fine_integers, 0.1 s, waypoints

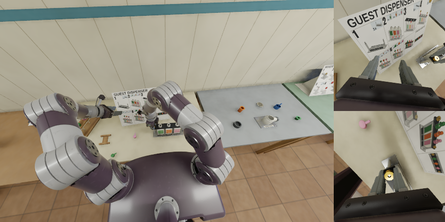R 398 41 974, 0 0 -100, 94 -35 0, 24. L 500 277 1074, 49 -46 -74, -68 -73 1, 56. Base. Camera 14 -7 1716, 56 -8 -82, -14 -99 0
39806,4083,97357,25806,17906,-13,2425,50009,27715,107419,25136,-9889,9721,5613,0,0,0

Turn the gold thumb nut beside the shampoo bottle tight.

39762,4062,97272,25812,17908,-29,3825,49864,29032,107208,25138,-9891,9724,5613,20,-69,6
